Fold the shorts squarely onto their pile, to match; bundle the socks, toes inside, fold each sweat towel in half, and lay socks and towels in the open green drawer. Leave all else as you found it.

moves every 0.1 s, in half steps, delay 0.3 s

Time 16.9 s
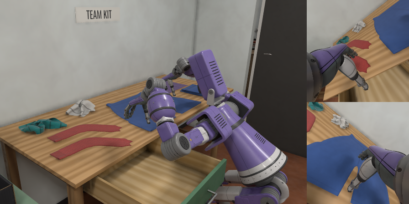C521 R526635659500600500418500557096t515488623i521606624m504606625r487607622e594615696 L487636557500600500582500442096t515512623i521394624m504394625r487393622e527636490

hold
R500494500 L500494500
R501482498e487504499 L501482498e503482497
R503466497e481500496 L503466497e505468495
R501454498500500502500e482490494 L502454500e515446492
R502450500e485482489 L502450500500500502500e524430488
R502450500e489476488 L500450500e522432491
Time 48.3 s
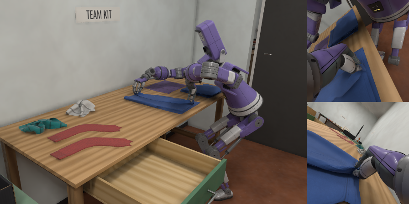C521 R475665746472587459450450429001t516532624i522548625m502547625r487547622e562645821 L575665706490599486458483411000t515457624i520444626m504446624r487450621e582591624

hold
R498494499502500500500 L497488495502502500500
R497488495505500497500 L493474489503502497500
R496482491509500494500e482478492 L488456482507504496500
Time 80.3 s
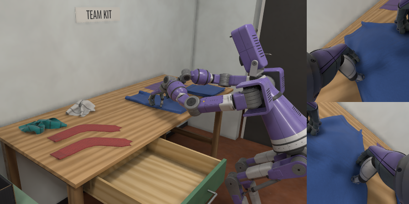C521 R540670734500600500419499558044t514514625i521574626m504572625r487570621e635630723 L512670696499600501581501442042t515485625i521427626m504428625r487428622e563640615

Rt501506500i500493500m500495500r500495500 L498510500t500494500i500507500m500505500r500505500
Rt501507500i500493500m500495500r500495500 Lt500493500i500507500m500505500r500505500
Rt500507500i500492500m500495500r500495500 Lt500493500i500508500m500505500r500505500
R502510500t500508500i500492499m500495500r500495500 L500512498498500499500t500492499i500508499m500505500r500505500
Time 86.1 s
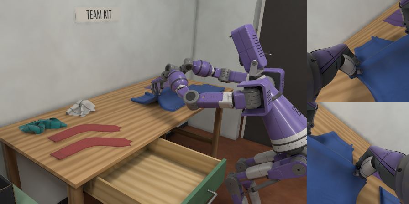C521 R540648734495600504419493558004t514532625i521550626m505551626r487548622e635622725 L512648696495600504581506442003t515468625i521450626m502451626r487452622e561631616

R500436500506500509500 L500438498506500509500
R502436500506500509500 L500436500506500507500
R502436501506500509500 L500436500506500507500e496466499
R500438502506500507500 L500438500504500509500
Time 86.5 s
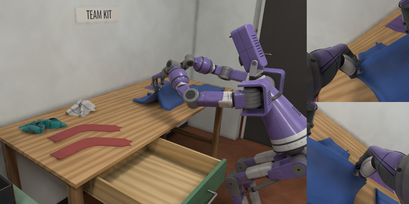C521 R540637734490599508419487558004t514532625i521551626m505551626r487548622e636616726 L512637696489599508581513443003t515468625i521450626m502451626r487452622e560628616

R500436500506500507500 L500438498506500509500
R500438500506500507500 L500438500506500507500
R500438500506500509500 L500438500506500507500
R502438500504500509500 L502438500506500509500
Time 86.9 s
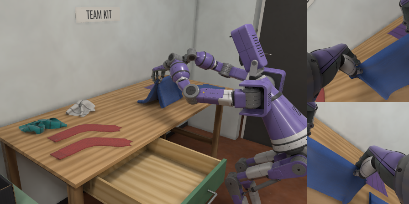C521 R540624734484598512420480557004t514532625i521551626m505551626r487548622e636611725 L512624696484598512580520443003t515468625i522450626m502450626r487452622e560621616

R502438500504500509500 L500438498506500509500
R500438500506500507500i497477489e501466494 L500438498506500509500
R500436500506500507500e503464493 L500438500506500509500
R500438500506500509500 L500440500506500509500
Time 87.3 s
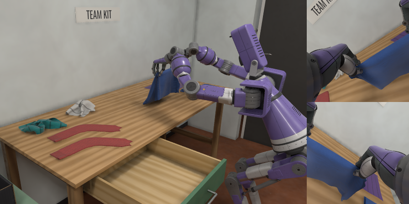C521 R540611734478596515422473556003t514532625i521551626m505551626r487548622e636606725 L512611696478596516579527444003t515468625i522449626m502450626r487452622e560615617

R502448500506500507500t505538483m500488494 L500448500504500507500
R502464500503500505500 L500464500503500505500
R500480500 L500482500
Rt505539483m504488494
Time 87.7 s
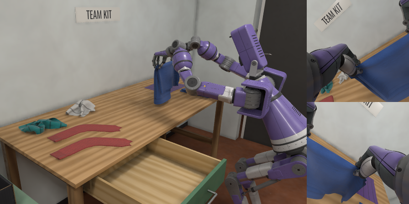C521 R539597735473594519423467555003t514532625i522550626m502551626r487548622e635599723 L511598696472594519577534445003t515468625i522449626m502450626r487452622e561609618

hold
Rt505539482
Rm501487493
hold
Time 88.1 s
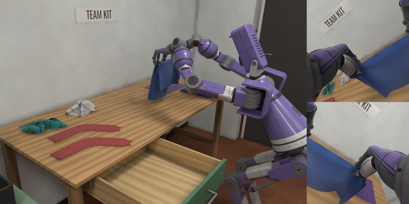C521 R539596735472594519424466555003t515532625i522551626m505551627r487548622e635598722 L511596696472594520576535446003t515468625i522449626m502450627r487452622e561608618

B500498500
Rm504487493 B500494500
L502498500 B500491500
L502498501 B500488500
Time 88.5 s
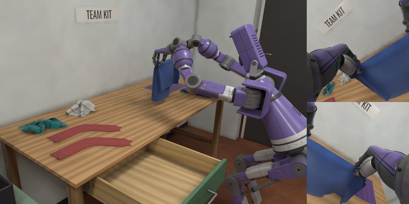C521 R539596735472594519424466555003t515532625i522551626m501550626r487547622e635598723 L511596696472594520576535446003t515468625i522449626m502450627r487452622e561608618

B500485500
B499482500
B499479500
R502498501 B500476500
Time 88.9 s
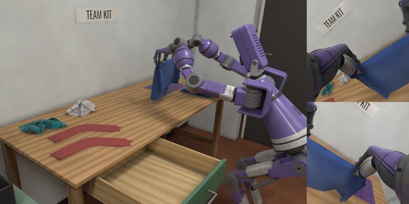C521 R542596739472594519424466555003t515532625i522551626m502550626r487547622e638598727 L514596701472594520576535446003t515468625i522449626m502450627r487452622e564608622

B500474501
B499472501
B499469500
B499467500
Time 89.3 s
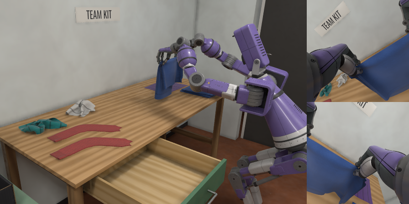C521 R548596748472594519424466555003t515532625i522551626m502550626r487547622e644598734 L520596709472594520577535446003t515468625i522449626m502450627r487452622e569608630

B500465500
B500464500
B499463500
B499461501
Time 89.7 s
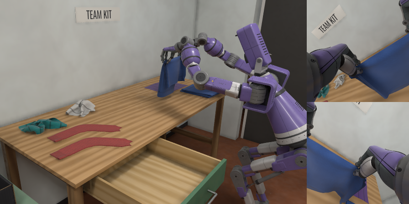C521 R557596759472594519424466555003t515532625i522551626m502550626r487547622e652598746 L529596721472594520576535446003t515468625i522449626m502450627r487452622e577608641

B499460501
B499460500
B499460500
B499459500
